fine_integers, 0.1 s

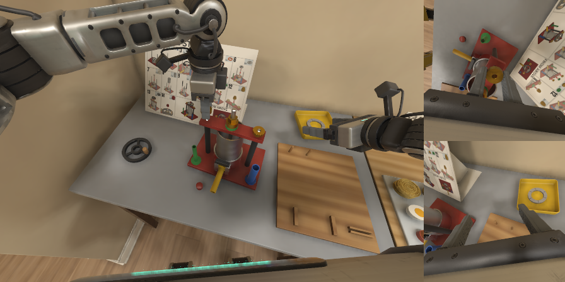R 402 -332 177, 73 17 -66, 24 -97 0, 89. L 443 -14 220, 0 1 -100, 98 -19 0, 28. Base. Head -4 54. Camera 113 -5 528, 59 -4 -81, -7 -100 0
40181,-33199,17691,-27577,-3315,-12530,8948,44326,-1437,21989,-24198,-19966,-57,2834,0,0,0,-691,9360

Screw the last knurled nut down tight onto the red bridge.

40178,-33203,17690,-27577,-3314,-12531,8948,44326,-1437,21789,-24218,-19950,-58,0,-9,5,-1,-698,9356
